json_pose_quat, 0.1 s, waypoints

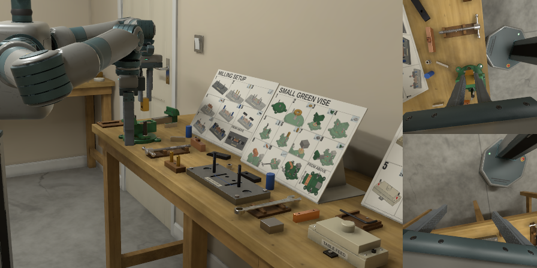R 375 -370 189, 0 0 -100, 0 100 0, 128. L 452 185 182, 0 -1 -100, -94 -34 1, 23. Base. Camera 343 -1667 535, 17 95 -26, 98 -17 2
{"right": {"position": [0.375, -0.370, 0.189], "rotation": [0.001, 0.000, -1.000, 0.000], "gripper": 0.128}, "left": {"position": [0.452, 0.185, 0.182], "rotation": [0.004, 0.819, -0.574, 0.001], "gripper": 0.023}, "base": [0.000, 0.000, 0.000]}

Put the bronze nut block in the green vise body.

{"left": {"position": [0.475, 0.258, 0.147], "rotation": [0.002, 0.819, -0.573, 0.002], "gripper": 0.000}}
